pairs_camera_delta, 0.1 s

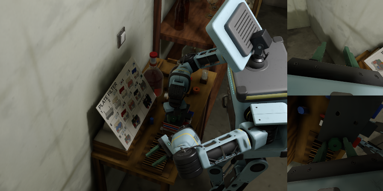R 161 127 1884, 0 70 71, 96 -20 20, 45. L 37 297 1619, -82 57 -4, -47 -62 63, 50. Base. Camera 1544, 0 -71 -71

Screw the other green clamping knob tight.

R: position x=+0 y=+0 z=+0 rotation rx=-0.2 ry=-15.1 rz=-16.0 | L: position x=+0 y=+0 z=+0 | base forward=+0 left=+0 turn_left=+0.0
